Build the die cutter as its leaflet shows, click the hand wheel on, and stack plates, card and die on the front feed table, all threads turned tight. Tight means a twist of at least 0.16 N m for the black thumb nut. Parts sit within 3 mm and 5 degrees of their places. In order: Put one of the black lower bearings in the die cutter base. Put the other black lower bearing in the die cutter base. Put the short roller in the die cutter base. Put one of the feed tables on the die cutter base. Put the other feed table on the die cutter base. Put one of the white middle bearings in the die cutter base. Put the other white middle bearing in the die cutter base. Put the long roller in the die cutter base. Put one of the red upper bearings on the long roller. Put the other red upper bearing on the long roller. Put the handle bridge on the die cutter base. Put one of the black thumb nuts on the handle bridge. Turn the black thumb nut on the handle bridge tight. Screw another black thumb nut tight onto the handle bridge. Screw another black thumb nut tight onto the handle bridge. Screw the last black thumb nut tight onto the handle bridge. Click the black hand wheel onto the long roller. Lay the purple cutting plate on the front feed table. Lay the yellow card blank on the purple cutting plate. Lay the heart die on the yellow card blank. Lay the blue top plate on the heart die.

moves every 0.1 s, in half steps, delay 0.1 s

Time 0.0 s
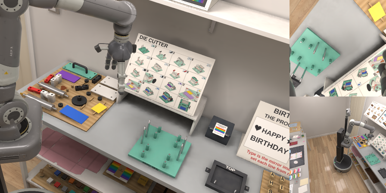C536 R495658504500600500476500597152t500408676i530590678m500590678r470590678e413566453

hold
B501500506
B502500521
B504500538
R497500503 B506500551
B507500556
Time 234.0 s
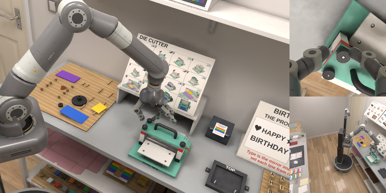C536 R536709498500600500600500505034t500473676i530624658m500530679r470625657e454586480

R492500473t500499500m500493498
R524500487m500492498
R554500501m500492498
R537502513m500498500
R502502521m500502501
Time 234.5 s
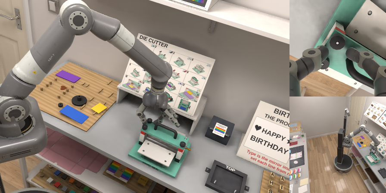C536 R542709495499600500600501505029t500470676i530624658m500522677r470625657e458589479

R491498530
R497502535t500503499
R507502534t500504499
R507500528t500506499m500501500
R478500515
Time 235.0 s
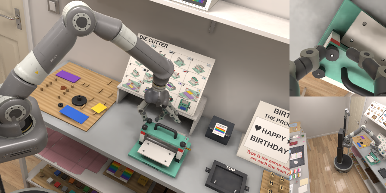C536 R541709502500600500600500505033t500469677i530624658m500525678r470625657e458590483

R446500499t500506499
R461498486t500502500
R497498480t500499500
R510502471m500496499
R506500464m500495499
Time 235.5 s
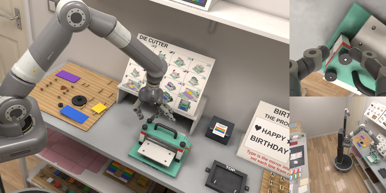C536 R535709501501600500600499506032t500474676i530624658m500529679r470625657e454586480

R493500466m500494499
R492500471m500492498
R524500487m500491498
R554500501m500492498
R539502512m500498499
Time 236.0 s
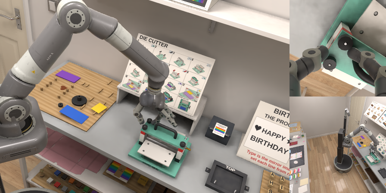C536 R539709494500600500600500505028t500473676i530624658m500524678r470625657e458588479

R502502521m500502500
R490498531m500503501
R491502538m500503501
R490502534t500503500
R484502517501494499500t500505499
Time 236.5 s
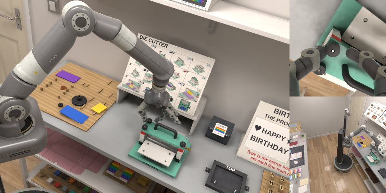C536 R540709500500600500600500505032t500469676i530624658m500525678r470625657e457589481

R486502495500458500500
R495502479500426500500t500505499m500496500
R502500483500446500500t500505500m500495500
R501500493m500495500
Rt500504500m500495500
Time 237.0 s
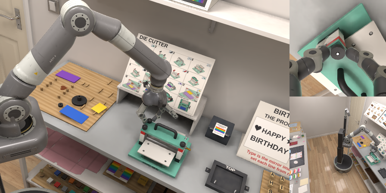C536 R538709499500600500591500542023t500476676i530624658m500522678r470625657e457587477

Rt500504498i500500499m500492497r500499501
Rt500514494i500497502m500477490r500496503
Rt500524489i500494505m500464481r500493506
Rt500525488i500493505m500461479r500493506
Rt500526488i500494504r500492506
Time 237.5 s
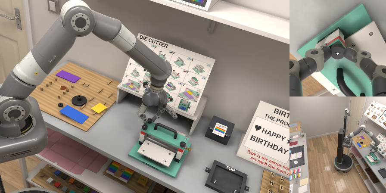C536 R538709499500600500591500542018t500478675i530616665m500520677r470620661e457587477

Rt500525489i500496503r500492506
Ri500499501r500492506
Rr500492505
Rr500492505
hold
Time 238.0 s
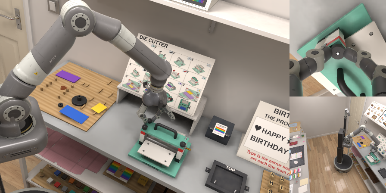C536 R538709499500600500591500542018t500479675i530609670m500520677r470608670e457587477

R500498500500510500500i500499500r500494503
R500498500500522500500
R500498500500526500500r500495502
R500498500500526500500i500495503r500495502
R500498500500528500500i500493504r500495502
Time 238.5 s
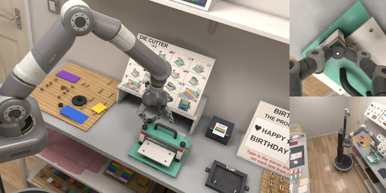C536 R538709499500600500596500527017t500479675i530607670m500519677r470600674e457587479

R500498500500528500500
R500498500500528500500
R500498500500528500500i500497501r500498501
R500498500500528500500
R500498500500526500500i500497501
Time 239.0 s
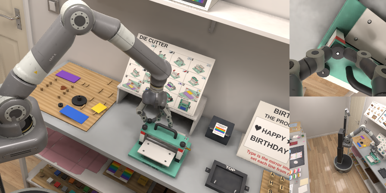C536 R538709499500600500600500501017t500479675i530599675m500519677r470595676e456588481

R500498500500520500500i500497501
R500498500500514500500
R500498500500510500500i500497501
R500500500500510500500
R500500500500510500500
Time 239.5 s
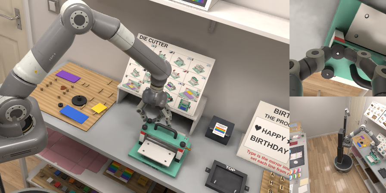C536 R538709499500600500599500486017t500479675i530595676m500519677r470595676e456588482

R499498499500510500500
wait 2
Rt500518492m500470486
Rt500506498m500489497
Rt500499500m500501500
Rt500498500m500502500
R500500500t500497500m500503500
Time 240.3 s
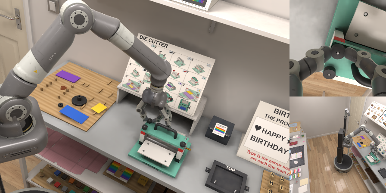C536 R538709499500600500598500481020t500477675i530594676m500521678r470595676e455588482

Rt500497500
hold
Ri500506497m500502500r500506497
Rt500498501i500518491r500516491
Ri500520489m500502500r500517491
Rt500498501i500519488r500516490
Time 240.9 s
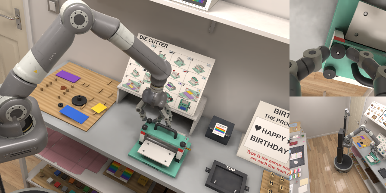C536 R538709499500600500598500481027t500474675i530605671m500525678r470604672e456588482

Ri500512491m500501500r500514490
Rt500499500i500510492r500512490
Ri500506494r500509493
Rt500499500i500504496
R500500500500494500500r500503498
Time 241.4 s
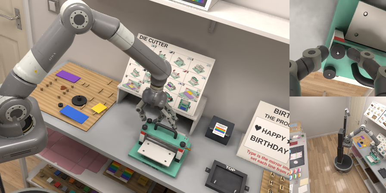C536 R538709499500600500598500481030t500472676i530622659m500526678r470623658e456588482

R500500500500466500500
R500500500500434500500
R501500499500422500500
R500500500500426500500t500504500m500496500
R500500500500454500500t500505500m500495500
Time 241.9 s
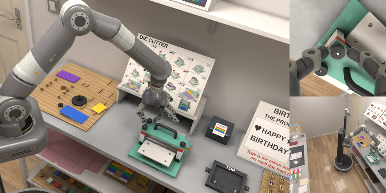C536 R538709499500600500595500530030t500472676i530624657m500526678r470625657e457587477

Rt500505500m500495500
Rt500505500m500495500
Rt500501500m500498500
Rt500510496i500497503m500484494r500498502
Rt500520491i500495505m500469485r500494505
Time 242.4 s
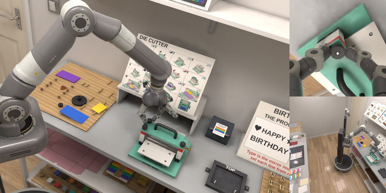C536 R538709499500600500591500542021t500476676i530624657m500521678r470625657e457587477

Rt500527487i500492506m500460478r500491508
Ri500492506r500492507
Rt500526488i500492506r500492506
Ri500492505r500492506
Ri500492505r500494504
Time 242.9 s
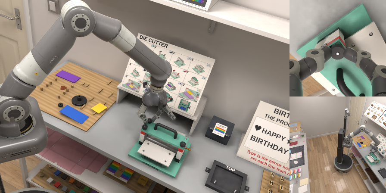C536 R538710499500600500591500542018t500478675i530613666m500520677r470611669e457587477

Ri500492505r500498501
R500498500500502500500i500492505
R500498500500512500500i500492505r500502499
R500498500500524500500i500492504
R500498500500528500500i500493503
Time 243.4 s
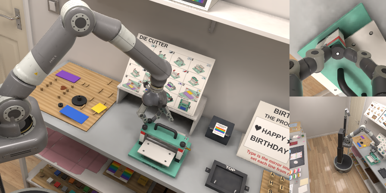C536 R538710499500600500594500535018t500478675i530600674m500520677r470605672e457587477

R500498500500528500500
R500498500500528500500i500497502
R500498500500530500500
R500498500500530500500
R499498504500528500500
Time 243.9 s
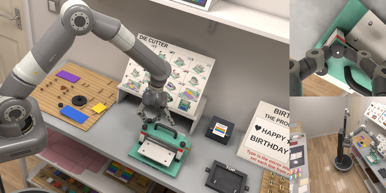C536 R538709498501600500600499509018t500478675i530595676m500519677r470607671e456587479

R499498504500528500500e495504517
R500498506500528500500
R500498506500526500500
R500498506500526500500
R500498503500516500500
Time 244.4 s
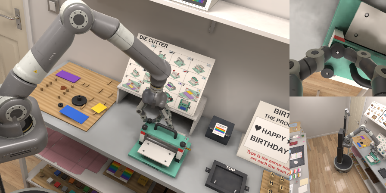C536 R538709498501600500599499483017t500478675i530595677m500519677r470607671e455588483

hold
R500498503501502501500
hold
hold
Rt500520492m500470486
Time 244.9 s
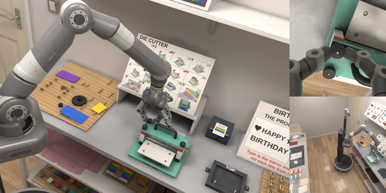C536 R538709499500600500598500481017t500478675i530595677m500519677r470607671e455588483

Rt500507498m500489497r500501500
Rt500499500m500501500
Rt500498500m500502500
Rt500497499m500503499
Rt500497499r500499501
Rt500497500m500502500r500498502
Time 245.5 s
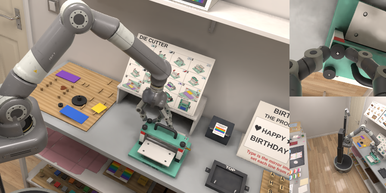C536 R538709499500600500598500481024t500475675i530595677m500522677r470607671e455588483

Rt500499500i500504498r500502499
Rt500499501i500516491m500502501r500510493
Rt500498501i500517490m500502501r500513490
Ri500516490r500511492
Ri500515489m500502500r500509492
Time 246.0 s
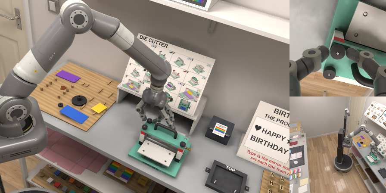C536 R538709499500600500598500481029t500473676i530611668m500525678r470616665e455588483

Ri500513490r500509493
R499498499
R499484499
R500468500t500495500i500502498m500504500
R496450502500502500500r500501499
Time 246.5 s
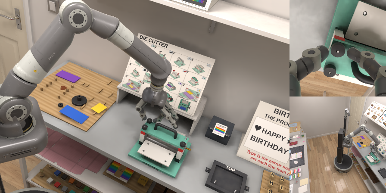C536 R538706499500600500598500481032t500472676i530624658m500527678r470624658e454587482

R485444505500504500500t500496500
R451454520500514500500
R416472531499526499500
R398484538499530499500
R394490540499530501500
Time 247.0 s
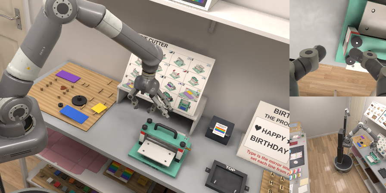C536 R522695505502600500593498464039t500468676i530624657m500530678r470624657e438577479

R395500539499532501500
R395508539499534501500
R394514540499534501500
R397518540500532500500
R397520540500532500500
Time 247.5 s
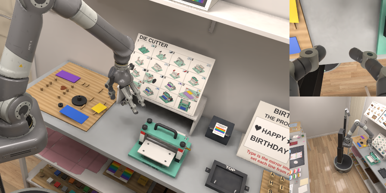C536 R492698517502600499577498436039t500468676i530624657m500530678r470624657e422571475

R395522539499532501500
R395522539499532501500
R398522538500532500500
R396524537500532500500
R396526537499532501500
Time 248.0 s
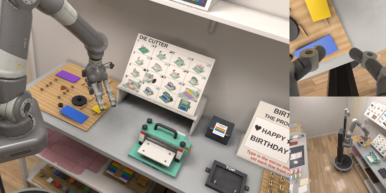C536 R463704528502600498553497416039t500468676i530624657m500530678r470624657e413569474

R401532538499534501500
R401540538500534500500
R403546535500532500500
R408550534500532500500
R413552534500530500500
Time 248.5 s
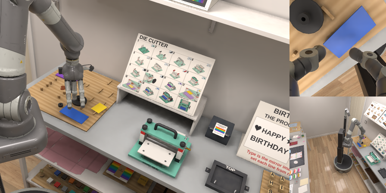C536 R436716538502600496524495403039t500468676i530624657m500530678r470624657e406572483

R423552529501528501500
R444540522501520501500e473518540
R466524512501512501500
R485510505501506501500
hold
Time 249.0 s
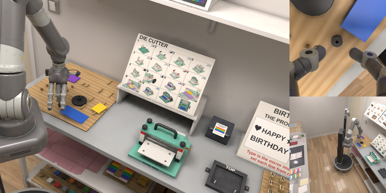C536 R422725543501600495507495400039t500468676i530624657m500530678r470624657e400576493

hold
R503512503
R503528506
R502542507501498501500
R502548504
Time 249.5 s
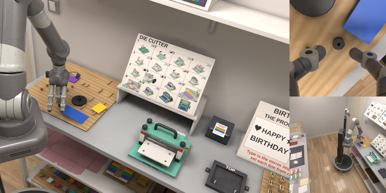C536 R423731545500600496507496400039t500468676i530625657m500530678r470624657e401579498

R500538500
R500524500t500504500m500496500
R501512499t500512500m500488500
R501506499m500488500
Rt500502500m500498500
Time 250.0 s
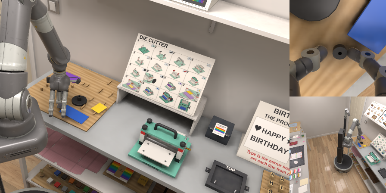C536 R423737545500600497508497400025t500473676i530625657m500521678r470624657e402582503

Rt500506498i500497503m500494498r500497503
Rt500509497i500493506m500490496r500493506
Rt500511497i500493506m500488496r500493506
R498502496i500492506r500492506
R500488494i500492506r500492506
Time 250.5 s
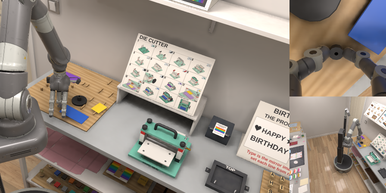C536 R423737545500600497508497400019t500476675i530616664m500518677r470616664e402582503

R508470494i500492506r500492506
R533450485500496500500i500492505r500492505
R559436476500494500500i500492505m500489496r500492505
R571430471499492501500i500492505r500492505
R575430469497492500500i500492505r500492505
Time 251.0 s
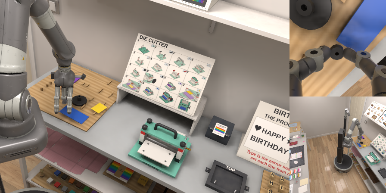C536 R434723540500600497512497401019t500476675i530606671m500519677r470605671e406574490

R578432469499492499500i500492504r500492504
R581434466499492499500
R585438465497492500500
R588446465497492500500i500496501r500496501
R591456465499492499500
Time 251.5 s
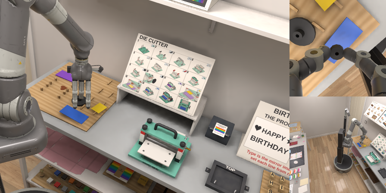C536 R457705530500600496520496402019t500476675i530597675m500519677r470597675e411569476

R594462462500492500500
R596470459500490500500
R599476459499492499500
R599480462499492499500
R599484462499492499500
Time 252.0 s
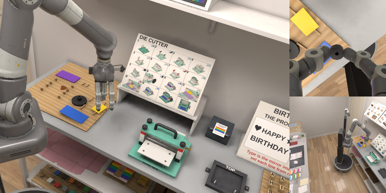C536 R483697519501600496528496404019t500476675i530594676m500519677r470594676e418570475

R599484459500492500500
R599484459500492500500
R599484459499492499500
R599484459500492497500
R599482459501492499500
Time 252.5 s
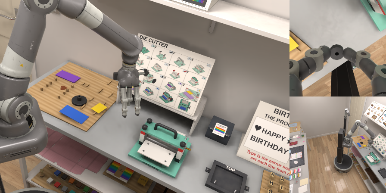C536 R511693507501600496536496407019t500476675i530594676m500519677r470594676e430575480

R599482459500492500500
R599486459499492499500
R598490460500492497500
R599496459501492499500
R599502459501492499500
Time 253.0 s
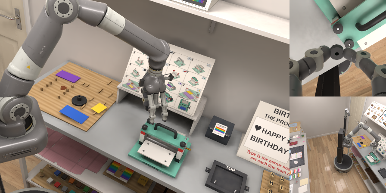C536 R539689495501600496544496410019t500476675i530594676m500519677r470594676e448583483

R599514459500492497500
R598522460500492497500
R595532463501492499500
R592540463501492499500
R589544463500492497500
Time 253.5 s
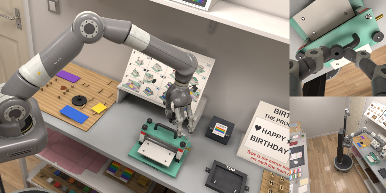C536 R566696484501600496551497414019t500476675i530594676m500519677r470594676e470600481

R581542466500492497500
R562532475
R539520485501498499500
R517508494
R503502500500498497500
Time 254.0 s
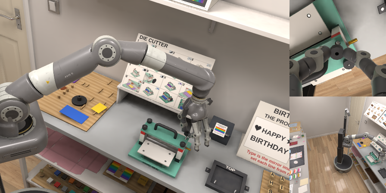C536 R580704477501600497555497416019t500476675i530594676m500519677r470594676e483614476

R499500501
hold
hold
hold
R501502499
R503506497499502499500
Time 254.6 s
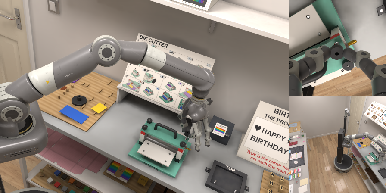C536 R580704478502600496555496417019t500476675i530594676m500519677r470594676e483614477

R503508497
R500508500
R500508500
R500510500
R500510500
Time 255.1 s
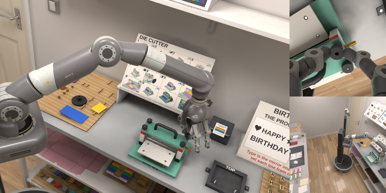C536 R581707477502600496554495416019t500476675i530594676m500519677r470594676e483615477

R500508500
R499506499
R499508499
R500508500
hold
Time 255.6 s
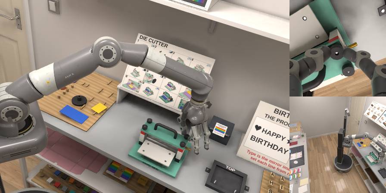C536 R581709477502600496554495416019t500476675i530594676m500519677r470594676e483615477

hold
Rt500505499m500492498
Rt500502500m500498500
Rt500499500m500501500
Rt500498500m500502500
Rt500497500m500503500
hold
Rt500498500i500504498m500503500r500504498
Ri500507497r500507497
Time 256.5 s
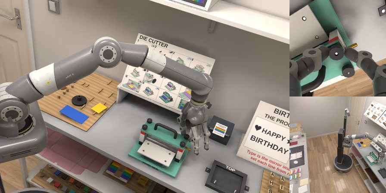C536 R581709477502600496554495416027t500473676i530596675m500523678r470596675e483615477

R499500501i500515492m500502500r500515492
R493498510506500503500i500521488m500502500r500521488
R482496516509500505500i500519488r500519488
R464498510506500503500i500514490m500501500r500514490
R456500497i500507494
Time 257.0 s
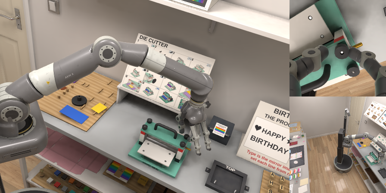C536 R577709479501600500554499416035t500472676i530619662m500531679r470619662e481612477

R495498462m500494499r500504497
R539500438m500494499
R546504472i500502499m500498500r500501499
R533502523i500502499r500501499
R549500532t500505499m500501500
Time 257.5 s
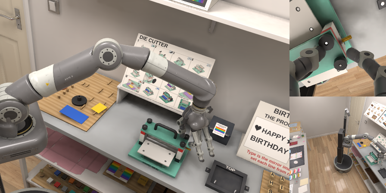C536 R580708473500600501555501416035t500466677i530624658m500525678r470623659e485616473

R554504521t500508498
R507504539500502500500t500509498
R458498562t500508498
R451494531t500503500
R467498477t500499500i500500499
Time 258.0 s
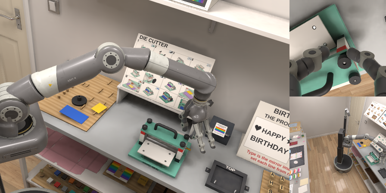C536 R581708484501600500555499416032t500475675i530624658m500530679r470624658e484617477

R456502462m500495499
R448500473i500501499m500492498
R492496459t500498500m500491498
R542500438i500503497
R546504469i500504496m500499500r500501499
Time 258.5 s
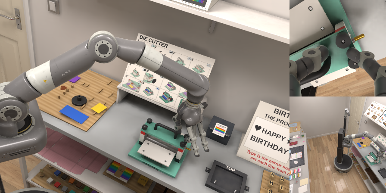C536 R578708472500600500554500416028t500472675i530622660m500524677r470624658e483613473

R532502522i500504496m500501500
R548500531t500506500i500503497m500502501
R553504520t500508499
R505504538t500508499
R459498563t500508499i500503497
